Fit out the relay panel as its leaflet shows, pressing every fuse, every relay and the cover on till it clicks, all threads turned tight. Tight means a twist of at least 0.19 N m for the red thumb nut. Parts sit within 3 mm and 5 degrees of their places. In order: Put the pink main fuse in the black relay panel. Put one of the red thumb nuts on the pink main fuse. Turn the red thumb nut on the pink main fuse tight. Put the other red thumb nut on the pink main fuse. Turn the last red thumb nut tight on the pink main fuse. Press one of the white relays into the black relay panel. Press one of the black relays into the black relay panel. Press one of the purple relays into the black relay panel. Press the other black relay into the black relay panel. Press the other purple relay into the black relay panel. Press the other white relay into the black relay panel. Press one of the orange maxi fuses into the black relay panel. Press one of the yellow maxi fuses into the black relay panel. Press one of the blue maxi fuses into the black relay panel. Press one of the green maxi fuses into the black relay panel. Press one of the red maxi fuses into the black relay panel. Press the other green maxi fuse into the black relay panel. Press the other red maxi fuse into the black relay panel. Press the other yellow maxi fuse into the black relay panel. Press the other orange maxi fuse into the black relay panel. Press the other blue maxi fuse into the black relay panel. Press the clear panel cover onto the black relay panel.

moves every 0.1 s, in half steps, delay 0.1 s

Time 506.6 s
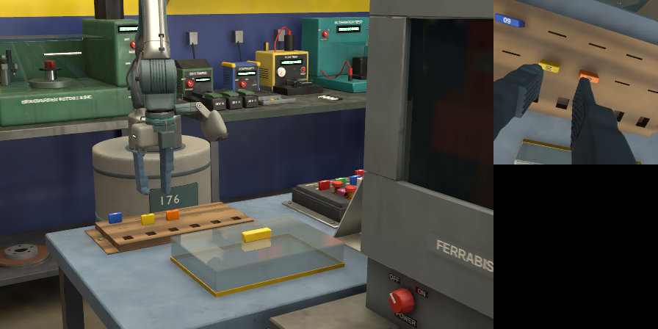C514 R452612610501600501587499548036e442476671

R484536491
R498518499
hold
R499498502
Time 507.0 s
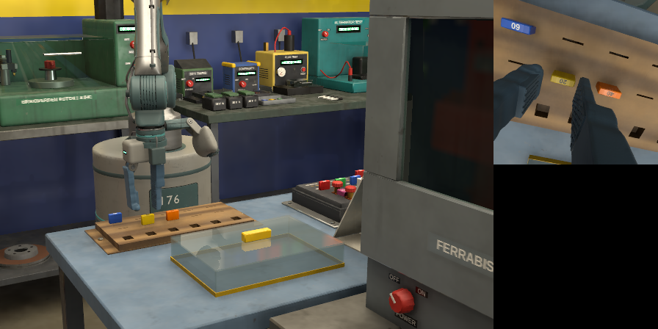C514 R450618608500600500587500549036e442479666

hold
hold
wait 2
R505498503
hold
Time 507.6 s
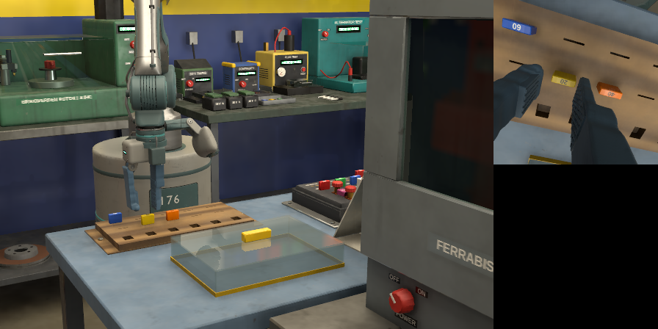C514 R450618608500600500587500549036e442478667

hold
hold
R500504504
R500512504
R500524504
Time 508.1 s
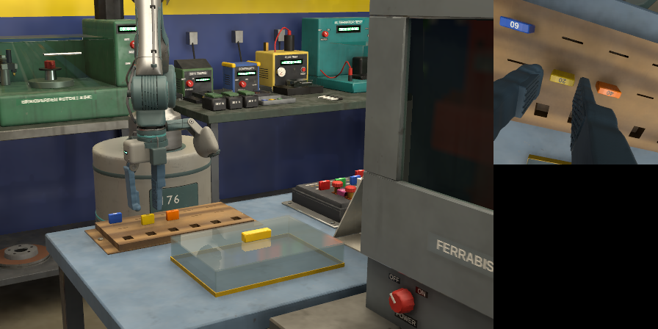C514 R450618609500600500587500549036e442479666

R499534502
R499532502
R499522502500500500464
R499508502
